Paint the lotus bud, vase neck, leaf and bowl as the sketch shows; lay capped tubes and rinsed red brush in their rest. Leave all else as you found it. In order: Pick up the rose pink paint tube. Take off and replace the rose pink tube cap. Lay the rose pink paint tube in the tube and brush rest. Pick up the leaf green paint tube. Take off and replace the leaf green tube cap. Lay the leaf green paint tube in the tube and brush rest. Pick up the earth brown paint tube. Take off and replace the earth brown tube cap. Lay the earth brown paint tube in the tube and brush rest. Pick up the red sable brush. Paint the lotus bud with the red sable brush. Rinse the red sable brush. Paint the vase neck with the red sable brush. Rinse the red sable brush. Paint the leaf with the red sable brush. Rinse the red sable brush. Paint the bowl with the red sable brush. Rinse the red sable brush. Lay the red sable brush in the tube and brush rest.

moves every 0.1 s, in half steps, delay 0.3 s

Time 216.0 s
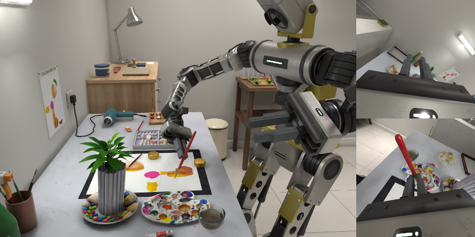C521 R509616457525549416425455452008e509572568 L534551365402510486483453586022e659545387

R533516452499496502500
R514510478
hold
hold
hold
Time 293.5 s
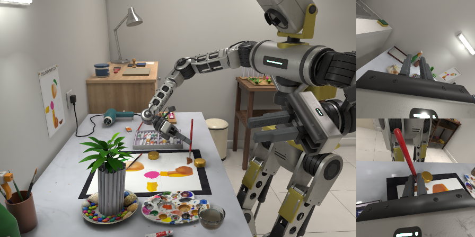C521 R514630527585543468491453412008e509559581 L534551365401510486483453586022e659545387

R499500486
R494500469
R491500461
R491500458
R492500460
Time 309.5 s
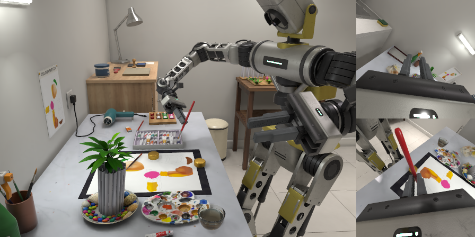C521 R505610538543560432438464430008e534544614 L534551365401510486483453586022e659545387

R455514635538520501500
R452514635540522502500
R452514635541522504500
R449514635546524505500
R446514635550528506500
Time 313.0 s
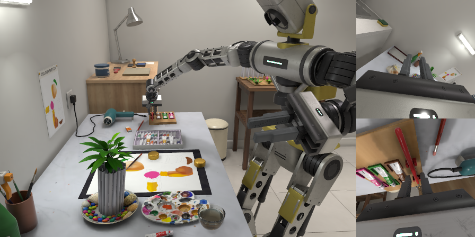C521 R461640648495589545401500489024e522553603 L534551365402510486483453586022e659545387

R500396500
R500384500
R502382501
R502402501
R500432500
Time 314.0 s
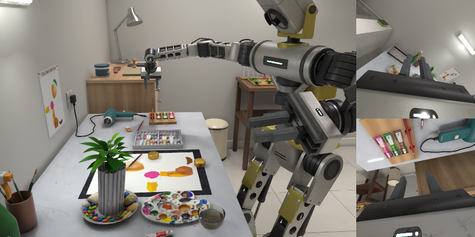C521 R461599648495589545401500489050e534540615 L534551365402510486483453586022e659545387

hold
hold
hold
hold
hold
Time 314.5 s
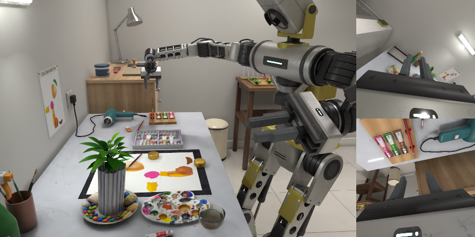C521 R461599648495589545401500489050e534540615 L534551365402510486483453586022e659545387

hold
hold
hold
hold
hold
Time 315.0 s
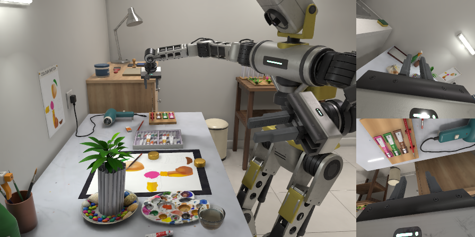C521 R461599648495589545401500489050e534540615 L534551365402510486483453586022e659545387

hold
hold
hold
hold
hold
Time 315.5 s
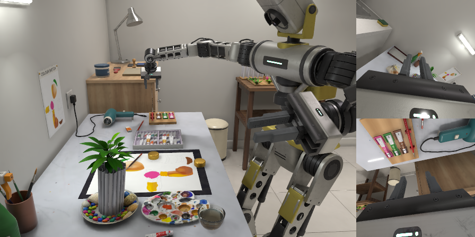C521 R461599648495589545401500489050e534540615 L534551365402510486483453586022e659545387

done
